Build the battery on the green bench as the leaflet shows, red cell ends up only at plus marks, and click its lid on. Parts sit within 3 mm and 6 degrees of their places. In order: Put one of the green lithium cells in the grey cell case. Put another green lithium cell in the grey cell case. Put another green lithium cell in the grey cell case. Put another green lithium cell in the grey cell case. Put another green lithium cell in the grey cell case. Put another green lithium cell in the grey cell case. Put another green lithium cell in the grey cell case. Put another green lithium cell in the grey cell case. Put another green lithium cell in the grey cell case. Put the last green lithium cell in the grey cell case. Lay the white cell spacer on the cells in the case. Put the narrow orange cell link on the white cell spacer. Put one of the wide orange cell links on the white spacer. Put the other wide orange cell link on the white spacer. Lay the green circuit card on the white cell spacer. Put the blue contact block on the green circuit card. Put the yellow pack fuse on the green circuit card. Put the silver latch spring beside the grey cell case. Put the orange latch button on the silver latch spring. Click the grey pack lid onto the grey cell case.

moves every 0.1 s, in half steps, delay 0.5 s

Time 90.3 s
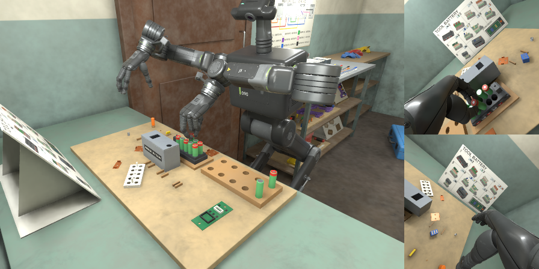C525 R435562491500600500427500432096t515488623i521606624m504606625r487607622l472604602e445538583 L489589442497600498582503558009t514468624i524442626m506445625r490457556l478458551e566536400

Li500499500
Lt500502500i500499500m500498500
Lt500502500i500498500m500497500
Lt500504500i500496500m500495500
Lt500502500i500495500m500493500r500502502l500501502
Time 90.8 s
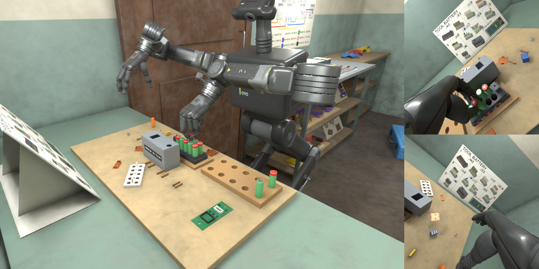C525 R435562491500600500427500432096t515488623i521606624m504606625r487607622l472604602e445538583 L489590442497600498582503558011t514468624i524441626m506445625r490457556l478458551e566536400

Lt501500500r500501504l500501503
Lr500502507l501502506
L504494499t501500500i500498499m501497500l501501503
L510476490500496500500t500504500i500496499m501495500r500500504
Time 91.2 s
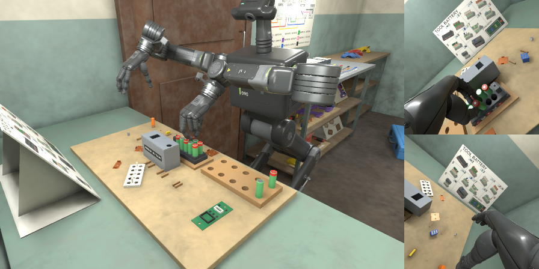C525 R435562491500600500427500432096t515488623i521606624m504606625r487607622l472604602e445538583 L489590442497600498582503558016t514471624i524439626m506442625r490457556l478458551e566536400

L519458477500490500500r500500502l500500502e525472497
L540466453500478500500m500497500r500500502
L559486430500468500500
L569500417501464499500r500500502l500500502
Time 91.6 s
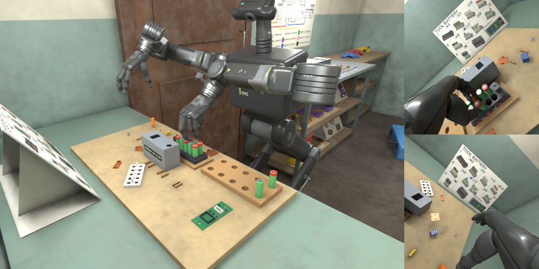C525 R435562491500600500427500432096t515488623i521606624m504606625r487607622l472604602e445538583 L489590442497600498582503558022t515472624i524435626m506436625r490458560l478459554e566536400

L569502414501462499500r500501501
L569502417501460499500r500501501e572504486
L569502417500460497500l501501501e572504489
L570500415500462497500e571508493
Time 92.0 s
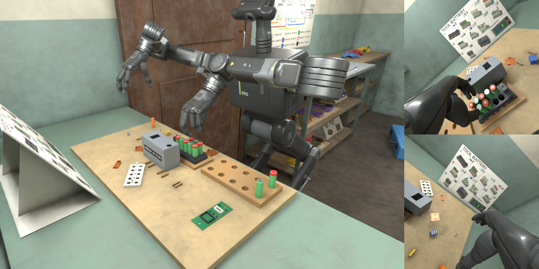C525 R435562491500600500427500432096t515488623i521606624m504606625r487607622l472604602e445538583 L492584437497600498577503564029t515476624i524431625m507431625r490459564l478460557e571533399

L570502415501462499500e571512496
L569504414500462500500
L568502415500462500500
L570504415501460499500
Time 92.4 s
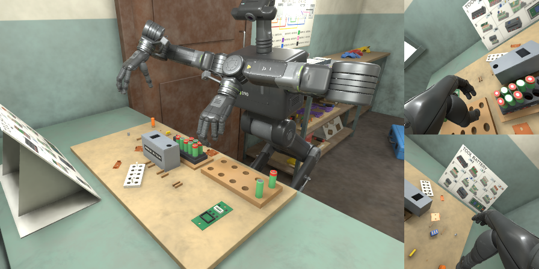C525 R435563491500600500427500432096t515488623i521606624m504606625r487607622l472604602e445538583 L508585418498600499555502584030t515476624i524431625m506431625r490460566l478460559e590535395

L566504419501462499500
L557510432500468500500
L541520451499476499500e530508504
L524532473
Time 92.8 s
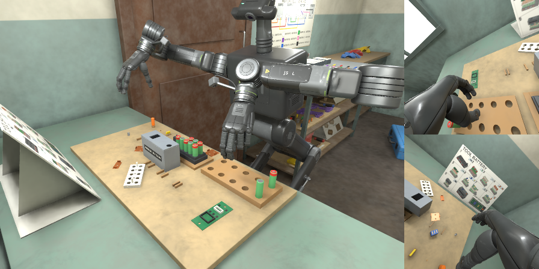C525 R435562491500600500427500432096t515488623i521606624m504606625r487607622l472604602e445538583 L520585403499600499534501594030t515476624i524431625m506431625r490460566l479461560e601537394

L508538491
L503530500500500500500
hold
hold
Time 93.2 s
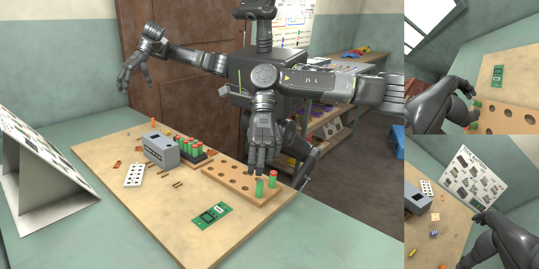C525 R435562491500600500427500432096t515488623i521606624m504606625r487607622l472604602e445538583 L532587387499600500509500600030t515476624i524431625m506431625r490460566l479461560e613541395

hold
hold
hold
L500498503
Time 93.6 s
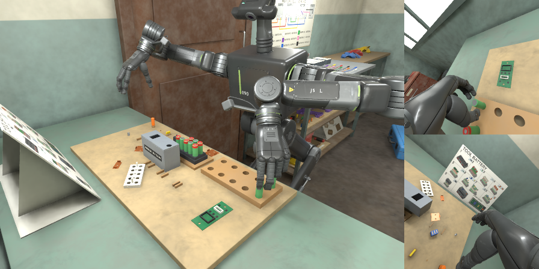C525 R435562491500600500427500432096t515488623i521606624m504606625r487607622l472604602e445538583 L535594383500600500504500600030t515476624i524431625m506431625r490460566l479461560e615543395

hold
L500498503
hold
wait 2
Lt500496500i499504500m500505500
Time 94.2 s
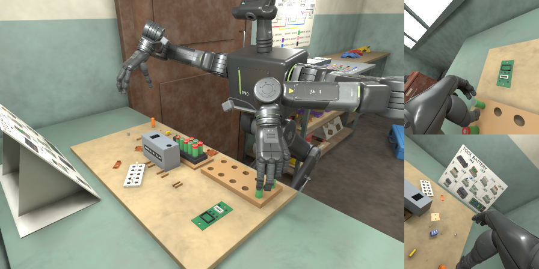C525 R435562491500600500427500432096t515488623i521606624m504606625r487607622l472604602e445538583 L535594384500600500504500600030t515476624i524431625m506431625r490460566l479461560e615543395

hold
Lt500496500i500504500
Lt500496500i500504500m500505500
Lt500496500i500504500m500505500
Li500504500m500505500
Lt500496500i500504500m500505500
Lt500496500i500504500m500505500
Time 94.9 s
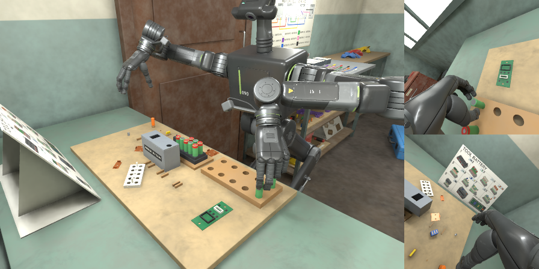C525 R435562491500600500427500432096t515488623i521606624m504606625r487607622l472604602e445538583 L535594384500600500504500600024t515473624i524434625m506434625r490460566l479461560e614543395

Lt500501500i500504500m500501500
Lt500496499i500501500m500501499
Lt501491497i499502499m500503498r500499498l500500498
Lt501488497r500500497
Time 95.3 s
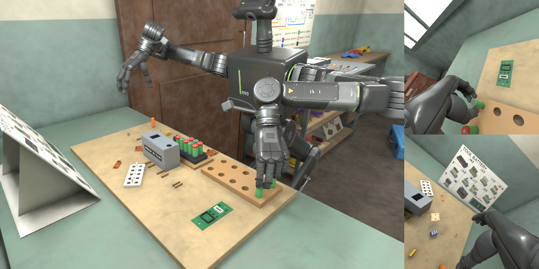C525 R435562491500600500427500432096t515488623i521606624m504606625r487607622l472604602e445538583 L535594384500600500504500600015t515469624i524438625m506440625r490460566l479461560e614543395

Lt501492498l501500497
Li499505498m499505498r500500497
L500478503t500493498r500500497l501499497
L499446504r500500497
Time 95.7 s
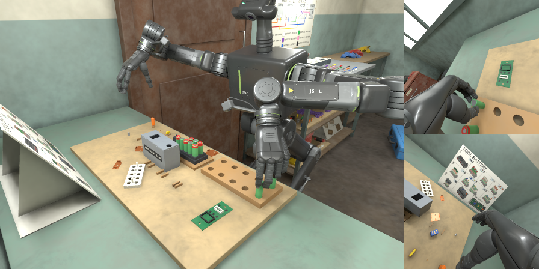C525 R435562491500600500427500432096t515488623i521606624m504606625r487607622l472604602e445538583 L535594384500600500504500600013t515470625i524441626m506442625r490460566l479461560e614543395

L486426520500506500500t500492498r500500497l500500498
L467430546500518500500t500491498r500500497l500500498
L448450569500528500500l500500498e453466497
L435470582500534500500r499499498l500499498e441468498
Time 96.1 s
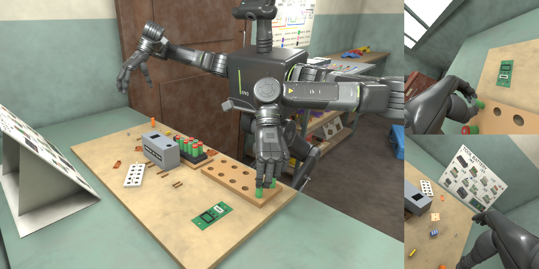C525 R435562491500600500427500432096t515488623i521606624m504606625r487607622l472604602e445538583 L535594384500600500504500600011t515467624i523440625m506442625r490460562l479461556e614543395

L431482589500538500500e435472501
L430484593500538500500t501490497r500499499l500499499
L431484592500538500500i499505499r500499499l500499499
L430484593500538500500
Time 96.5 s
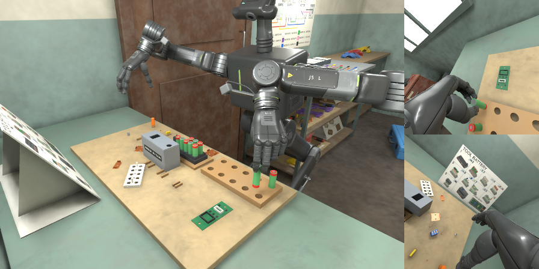C525 R435562491500600500427500432096t515488623i521606624m504606625r487607622l472604602e445538583 L531581389500600500511500599011t515467624i523440625m506443625r491460559l479460553e609537395

L431484592501538501500t500489497i499506498m500505498r500499499l500499499e422482514
L430484593501540501500r500499499e423476520
L431484592501540501500
L431484592501538501500
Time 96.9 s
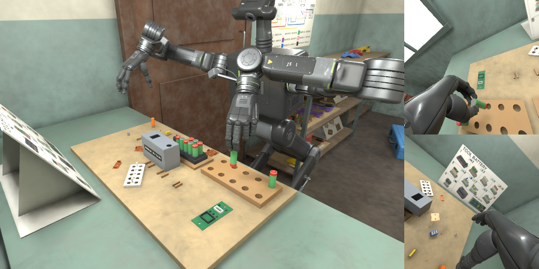C525 R435562491500600500427500432096t515488623i521606624m504606625r487607622l472604602e445538583 L517578407500600499536500593011t515467624i523440625m506443625r490459557l479459552e594532395

L432484590501538501500
L432486588501536501500
L448504569500530500500e443496525
L470530543500518503500
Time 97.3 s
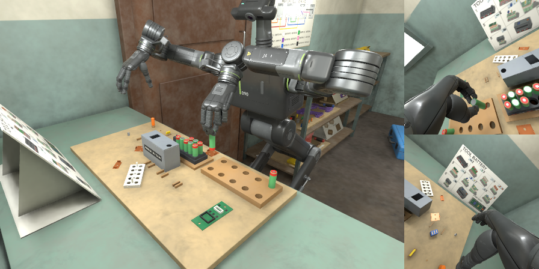C525 R435562491500600500427500432096t515488623i521606624m504606625r487607622l472604602e445538583 L502575426500600499560500580010t515467624i523440625m506443625r490458556l478458551e578528399

L489550517500508503500
L500560503
L504548499
L503524500
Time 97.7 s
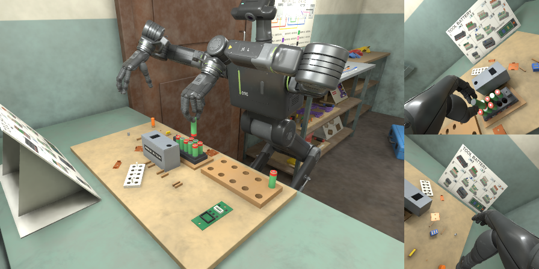C525 R435562491500600500427500432096t515488623i521606624m504606625r487607622l472604602e445538583 L489573442500600500577500564010t515467624i523440625m506443625r490458556l478458551e566527403

hold
hold
hold
hold
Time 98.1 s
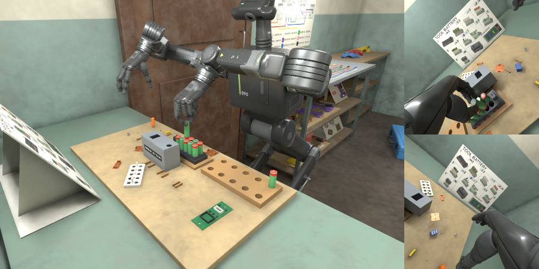C525 R435562491500600500427500432096t515488623i521606624m504606625r487607622l472604602e445538583 L485583448500600500582500557010t515467624i523440625m506443625r490458556l478458551e561532404

hold
L504498499
L506498497
hold
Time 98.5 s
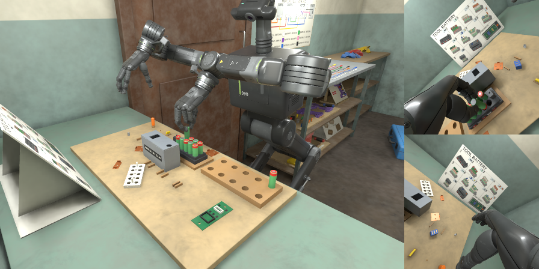C525 R435562491500600500427500432096t515488623i521606624m504606625r487607622l472604602e445538583 L485585448500600500582500557010t515467624i523440625m506443625r490458556l478458551e560532404

hold
hold
hold
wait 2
L501498499
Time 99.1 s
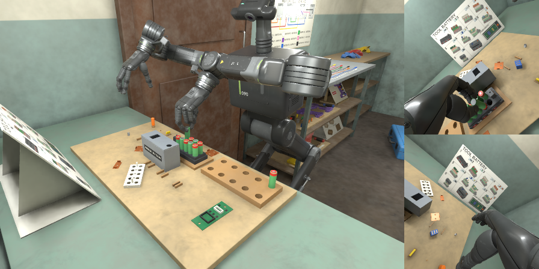C525 R435562491500600500427500432096t515488623i521606624m504606625r487607622l472604602e445538583 L485585447500600500582500557010t515467624i523440625m506443625r490458556l478458551e561533404

L501500496500500497500
L501502496
L503506497
L501508499
L503508500
L503508500
L503508500
L503508500
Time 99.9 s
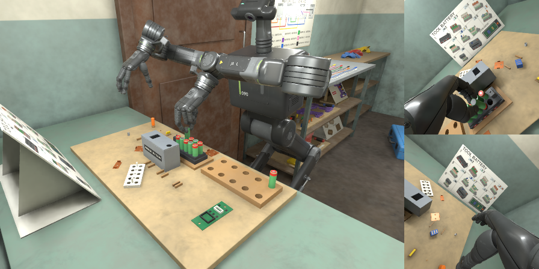C525 R435562491500600500427500432096t515488623i521606624m504606625r487607622l472604602e445538583 L485585447501600500582499557010t515467624i523440625m506443625r490458556l478458551e561533404

L503508500
L503508500
hold
hold
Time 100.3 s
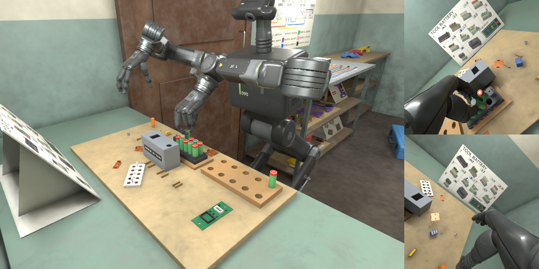C525 R435562491500600500427500432096t515488623i521606624m504606625r487607622l472604602e445538583 L485588447501600500582499557010t515467624i523440625m506443625r490458556l478458551e560534403

hold
Lt500492498i499505499m500503499r500499500
Lt500497500i500502500m500501500
Lt500501500i500499500m500499500r500501500
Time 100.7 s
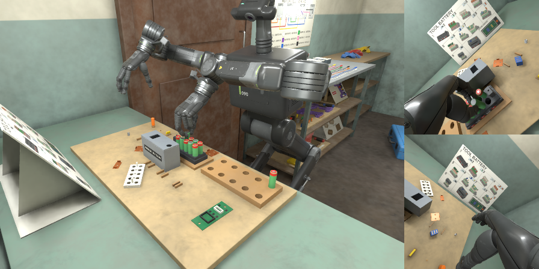C525 R435562491500600500427500432096t515488623i521606624m504606625r487607622l472604602e445538583 L485590447501600500582499557010t515467624i523440625m506443625r490458556l478458551e560535403

Lt500501500m500499500r500501500
Lt500502499i500498499m500498499
Lt500502500i500497500m500497500
Lt500503500i500496500m500496500
Li500498500m500495500r500500503l500501503
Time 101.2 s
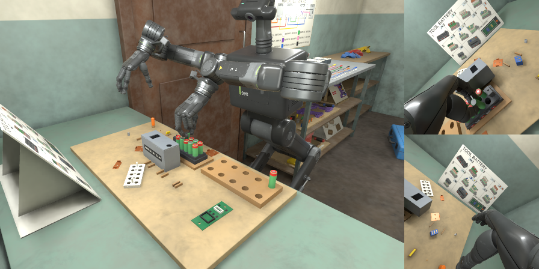C525 R435562491500600500427500432096t515488623i521606624m504606625r487607622l472604602e445538583 L485590447501600500582499557012t515468625i524439626m506442626r490457556l478458551e560535403

Lr500501503
Lt501500500r500501507l501502506
L504494499500498500500t501502500i500498500m500497500l500501503
L514476491500494500500t500504500i500495500m500495500l500500503
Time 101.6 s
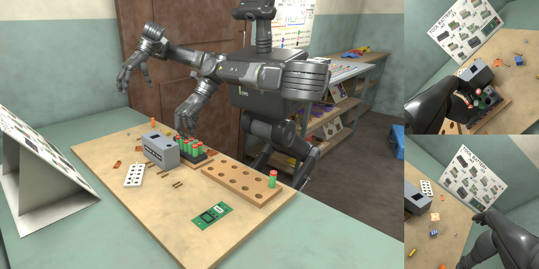C525 R435562491500600500427500432096t515488623i521606624m504606625r487607622l472604602e445538583 L485590447501600500582499557018t514470624i524436625m506439625r490458556l478458551e560535403

L529458478500488500500t500504500r500500502l500500502e528472494
L554466455499478501500r500500502e552474483
L575484436499468501500
L588500426501464501500r500500502l500500501
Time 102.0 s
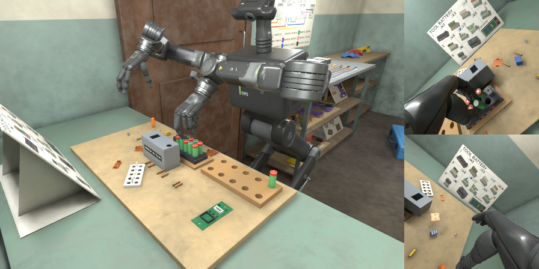C525 R435562491500600500427500432096t515488623i521606624m504606625r487607622l472604602e445538583 L485590447501600500582499557021t515472625i524436625m506435625r491459561l479460555e560535403

L589502425501462499500
L589504425500462500500e587506478
L589502425500462500500l501501501
L589502428500462500500
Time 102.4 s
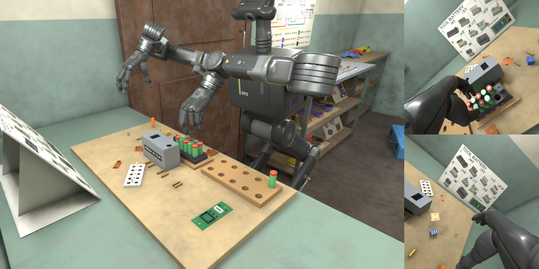C525 R435562491500600500427500432096t515488623i521606624m504606625r487607622l472604602e445538583 L494584438500600499572500569030t515475625i524431625m506431625r490459565l478460558e570531400

L590502426499462499500
L589504425499462499500
L589502425499462499500e592516502
L589502425500462500500e591518510
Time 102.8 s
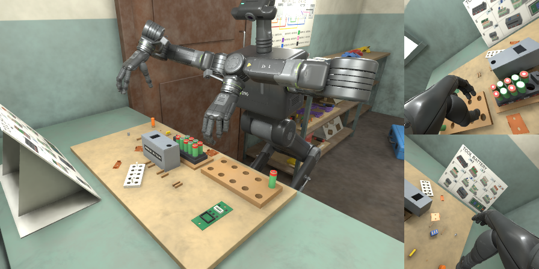C525 R435562491500600500427500432096t515488623i521606624m504606625r487607622l472604602e445538583 L512585423499600500552500585030t515476625i524431625m506431625r491459566l478460559e588533395

L586502428500462500500e588520512
L575510439500468500500
L557518452499476499500
L533534474499486499500
